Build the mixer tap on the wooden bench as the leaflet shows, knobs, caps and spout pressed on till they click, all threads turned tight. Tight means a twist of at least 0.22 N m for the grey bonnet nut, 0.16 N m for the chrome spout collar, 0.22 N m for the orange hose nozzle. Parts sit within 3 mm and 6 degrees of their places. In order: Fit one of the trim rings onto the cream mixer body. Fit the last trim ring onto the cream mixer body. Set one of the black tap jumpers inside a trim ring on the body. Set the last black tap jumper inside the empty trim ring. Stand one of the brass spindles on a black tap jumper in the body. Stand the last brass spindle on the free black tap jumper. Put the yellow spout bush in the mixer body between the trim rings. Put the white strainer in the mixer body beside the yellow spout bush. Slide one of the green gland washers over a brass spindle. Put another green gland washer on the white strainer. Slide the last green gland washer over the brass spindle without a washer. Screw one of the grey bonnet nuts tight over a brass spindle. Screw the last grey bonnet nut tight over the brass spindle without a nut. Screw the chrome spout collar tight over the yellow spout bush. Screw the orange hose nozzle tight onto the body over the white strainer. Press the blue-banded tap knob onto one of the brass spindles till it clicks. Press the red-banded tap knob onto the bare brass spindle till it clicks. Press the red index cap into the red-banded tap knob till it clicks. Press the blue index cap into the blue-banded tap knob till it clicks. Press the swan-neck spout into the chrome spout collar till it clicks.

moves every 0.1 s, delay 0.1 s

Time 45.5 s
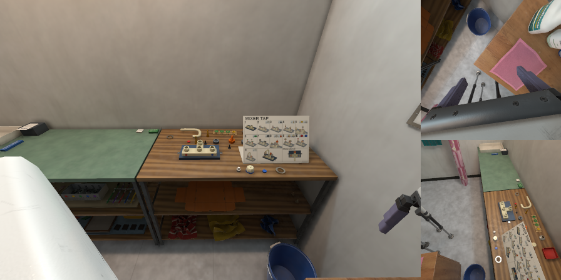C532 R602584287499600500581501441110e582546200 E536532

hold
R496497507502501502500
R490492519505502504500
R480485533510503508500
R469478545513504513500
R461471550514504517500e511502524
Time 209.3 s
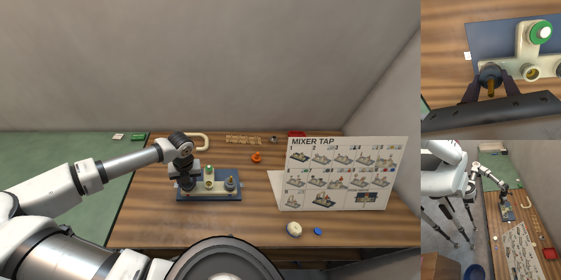C545 R475642331500600501599500514045e415563266 E511545

hold
R500499499500504500511
hold
hold
hold
hold
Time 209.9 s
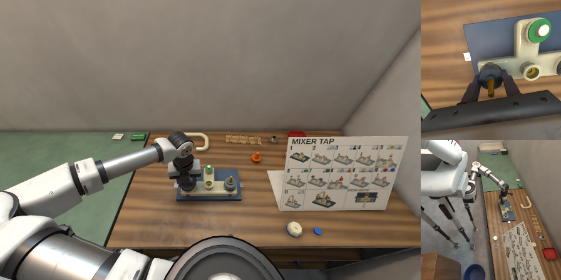C545 R475642331500600501599500511056e415563266 E511545

R499500500
hold
hold
hold
R501492500
R501483500
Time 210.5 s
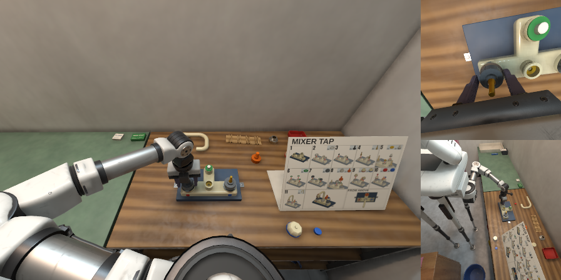C545 R475642331500600501600500509056e415562266 E511545

R501469501
R505459503500499500505
R517463512499492500500
R529475521498484500500
R538489527498480500500
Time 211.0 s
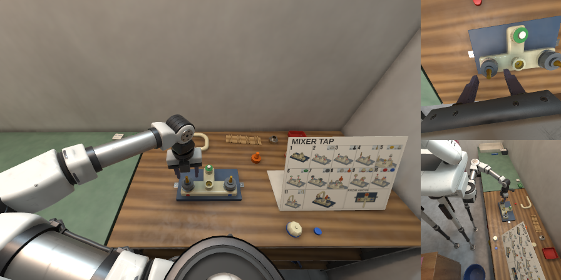C544 R480625334500600500599500517056e419553273 E511545

R543497529499479499500
R545502530499479499500
R544504531498479499500
R544506531499478499500
R544507530499477499500
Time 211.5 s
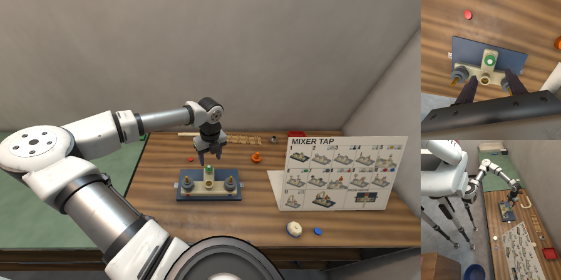C545 R502624350502600497585500553061e434552299 E511545

R545507530499476498500
R544507531499475498500
R544508531500475498500
R544509531500475498500
R544510531500476498500
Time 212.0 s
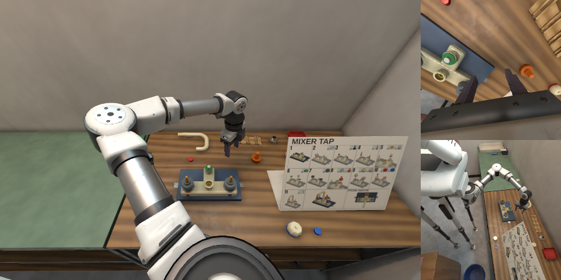C545 R526628367507600496553500585061e453555318 E511545

R544510531500477498500
R544510531500478498500
R544510531501477497500
R544510532501477497500
R543510532501477498500
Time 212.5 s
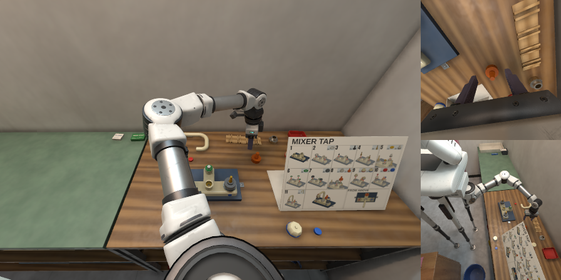C545 R547633382511599498517500599061e471560328 E511545

R544509532501478498500
R544510532501478497500
R543510532502477497500
R543510532502477498500
R542509532502478498500
